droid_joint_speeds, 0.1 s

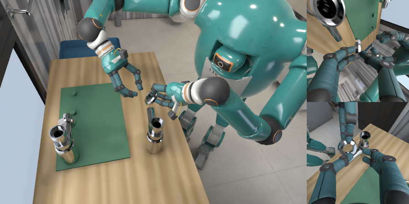R joints 61 83 -33 101 -49 70 -152, 476 -216 1001, 2 76 -65, 100 -1 1, 21, tips 0 -20 146, 12 19 146, -12 18 146. L joints 74 10 -22 95 -110 93 -3, 448 -148 991, -10 -73 -68, 32 -67 67, 8, tips 0 13 145, 12 -12 146, -12 -12 147. Torso joints 434. Base. Camera 853 57 1508, -56 -30 -77, -55 83 7

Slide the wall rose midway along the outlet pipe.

[-0.95, 0.47, 0.35, 0.18, 0.49, -0.26, -0.72, 0.83, 0.000, 0.000, 0.000, 0.000, 0.000, 0.000, 0.000, 0.000, 0.000, 0.22, -0.27, -0.19, 0.08, -0.40, 0.32, 1.36, 1.00, 0.000, 0.000, 0.000, 0.000, 0.000, 0.000, 0.000, 0.000, 0.000, -0.003, 0.000, 0.000, 0.00]
